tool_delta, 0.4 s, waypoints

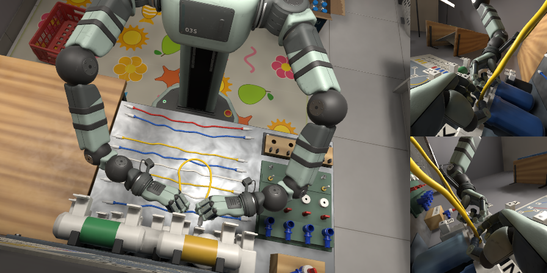R 18 790 121, 54 62 -57, 69 -71 -12, 0, tips 15 29 90, 16 43 91, 5 37 58, -8 34 51. L 62 790 114, -69 62 -36, 70 71 -12, 0, tips 15 -30 90, 17 -44 91, 5 -36 56, -8 -34 51. Base. Camera 956, 9 91 40, 100 -10 0

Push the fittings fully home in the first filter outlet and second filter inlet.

R493500504500500500500t501515493i502488492m500500497r500501497 L494499505500500500500t501486493i502514491m500499496r500499497 B500500500
